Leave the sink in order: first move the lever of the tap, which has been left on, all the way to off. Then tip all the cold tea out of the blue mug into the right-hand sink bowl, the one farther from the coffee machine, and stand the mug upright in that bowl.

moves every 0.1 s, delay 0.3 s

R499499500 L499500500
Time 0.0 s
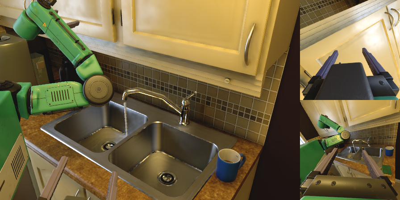C529 R477580334500507600593538497080e429628261 L426548502520510597411460522080e465584418

hold
R498501500 L498501500
R498506500e500507500 L498505500e500506500
R498514500e501514500 L498513500e500515500
R499520500e500520500 L499521500e500522499
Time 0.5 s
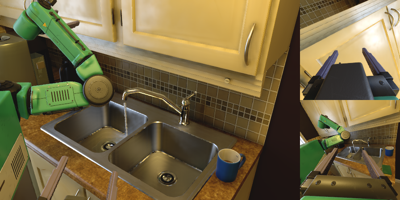C529 R477580334500507600593538498080e429628261 L426548502520510597411460522080e465584418

R500525500e497523502 L499526500e501525497
R499523500e498522501 L499523500e500523498
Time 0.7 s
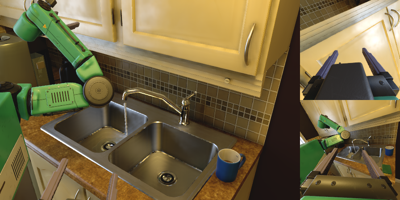C529 R476582334500507600593538497080e428629261 L425550502520510597411460522080e465585418

R498520500e500521500 L499520500e500521499
R498519500e501520499 L498519500e500521500
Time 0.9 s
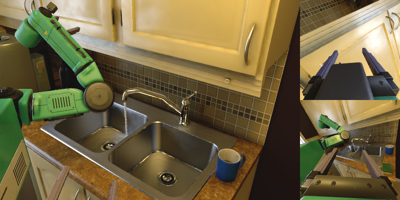C529 R477587334500507600593537497080e428634262 L426555502520510597411460522080e465590418

R499521500e500521500 L498521500e500522500
R499520500e500520500 L499520500e500521500
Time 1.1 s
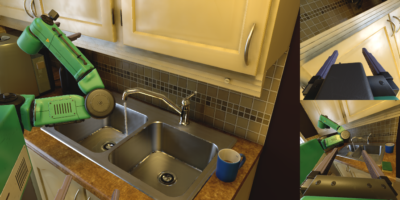C529 R477592334500507600593538497080e428639262 L426560502520509597411460522080e465595417

R499516500e503518499 L499516500e500518500
R499508500e505512497 L499508500e500511502
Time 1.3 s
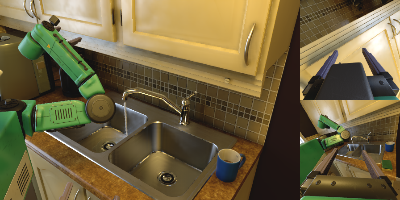C529 R477597334500507600593537497080e428643262 L426565502520509597411460522080e465599417

hold
hold
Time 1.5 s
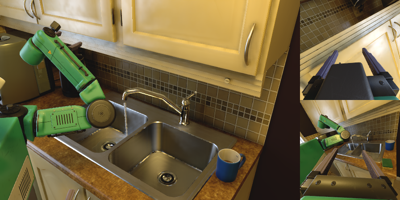C529 R477601334500507600593538498080e428648262 L426569502520510597411460522080e465604418

hold
hold
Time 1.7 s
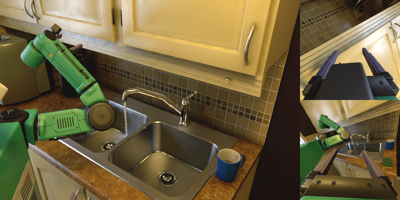C529 R477603334500507600593538498080e429650261 L426570502520510597411460523080e465607418

hold
hold
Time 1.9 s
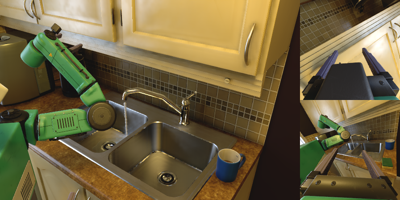C529 R477602334500507600593538497080e429650261 L426570502520510597411460522080e465606418

hold
hold
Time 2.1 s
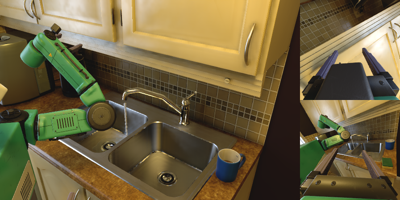C529 R477602334500507600593538497080e429650261 L426570502520510597411460522080e465606418

hold
hold
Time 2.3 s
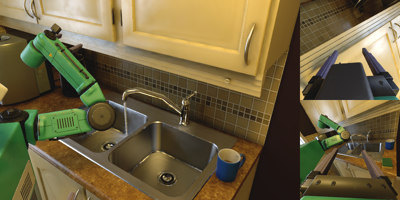C529 R477602334500507600593538497080e429651261 L426570502520510597411460522080e465607418

hold
hold
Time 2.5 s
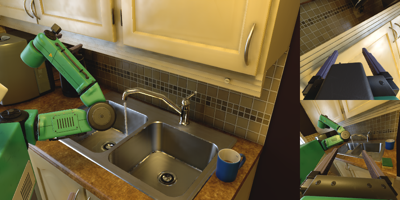C529 R477602334500507600593538497080e429651261 L426570502520510597411460522080e465607418

hold
hold
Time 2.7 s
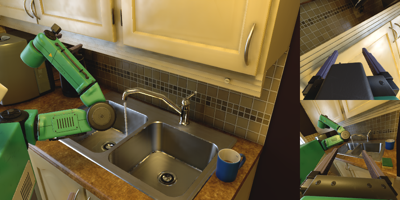C529 R477602334500507600593538497080e429651261 L426570502520510597411460522080e465607418

hold
hold
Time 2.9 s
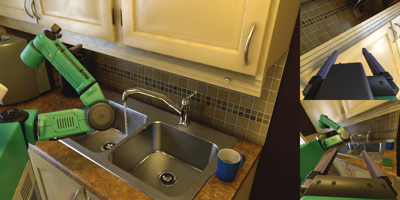C529 R477602334500507600593538497080e429651261 L426570502520510597411460522080e465607418

hold
hold
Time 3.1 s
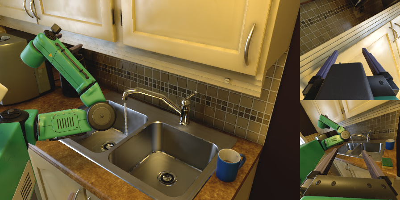C529 R477602334500507600593538497080e429651261 L426570502520510597411460522080e465607418

hold
hold
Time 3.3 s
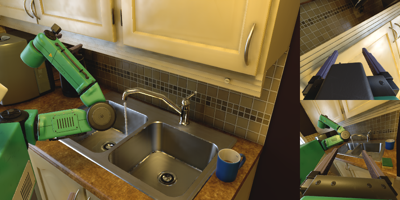C529 R477602334500507600593538497080e429651261 L426570502520510597411460522080e465607418

hold
hold
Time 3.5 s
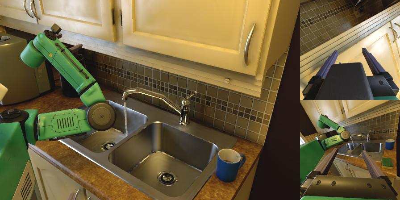C529 R477602334500507600593538497080e429651261 L426570502520510597411460522080e465607418

hold
hold
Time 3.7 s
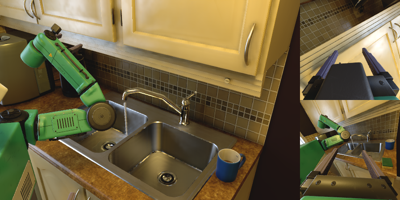C529 R477602334500507600593538497080e429651261 L426570502520510597411460522080e465607418

hold
hold
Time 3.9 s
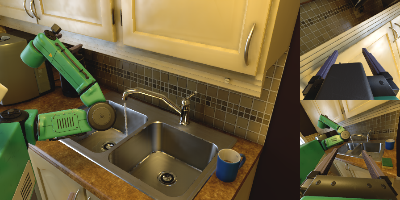C529 R477602334500507600593538497080e429651261 L426570502520510597411460522080e465607418

hold
hold
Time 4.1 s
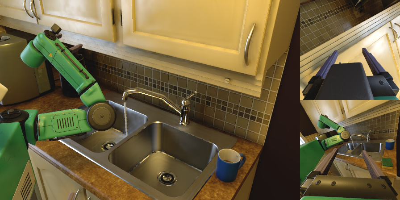C529 R477602334500507600593538497080e429651261 L426570502520510597411460522080e465607418

hold
hold
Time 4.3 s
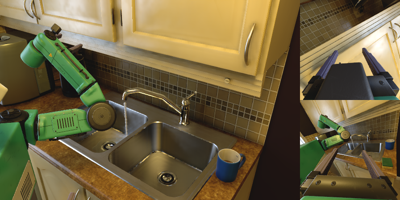C529 R477602334500507600593538497080e429651261 L426570502520510597411460522080e465607418

hold
hold
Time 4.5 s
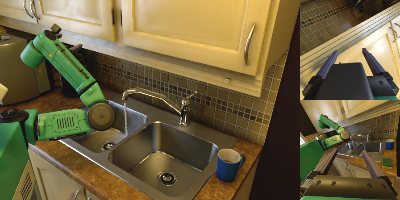C529 R477602334500507600593538497080e429651261 L426570502520510597411460522080e465607418

hold
hold
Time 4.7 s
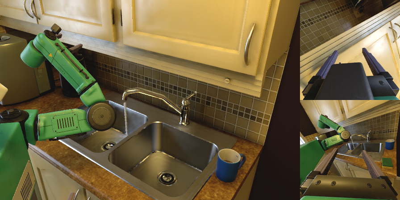C529 R477602334500507600593538497080e429651261 L426570502520510597411460522080e465607418

hold
hold
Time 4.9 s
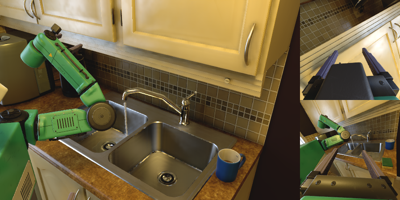C529 R477602334500507600593538497080e429651261 L426570502520510597411460522080e465607418

hold
hold
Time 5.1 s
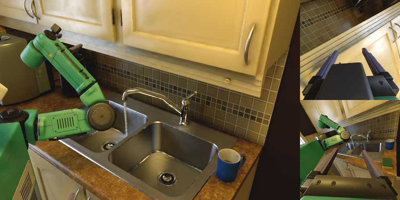C529 R477602334500507600593538497080e429651261 L426570502520510597411460522080e465607418

hold
hold
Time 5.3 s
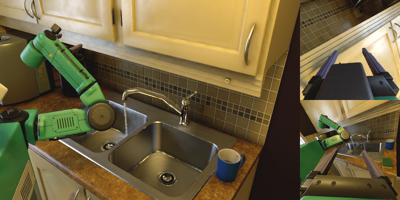C529 R477602334500507600593538497080e429651261 L426570502520510597411460522080e465607418

L502501497501501503500
L507502493501503508497
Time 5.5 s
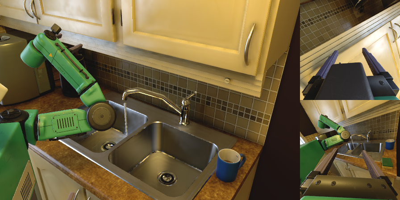C529 R477602334500507600593538497080e429651261 L426570502520510597411460522080e465607418

L514505486502506515500
L521508480503509521491
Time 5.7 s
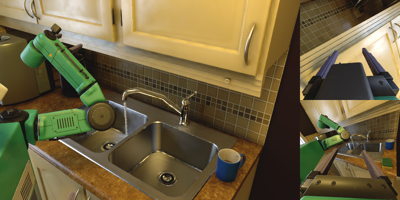C529 R477602334500507600593538497080e429651261 L426570502520510597411460523080e465607418

L528510477504511526500
L532512475504512529488
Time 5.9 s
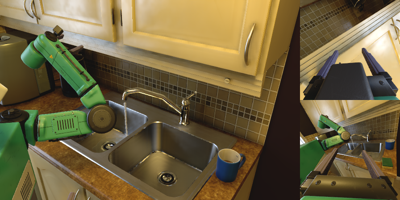C529 R477602334500507600593538497080e429651261 L428571500523510597415453525077e466608417

L533515475504512530500e497528488
L534517476505512530489e493529489
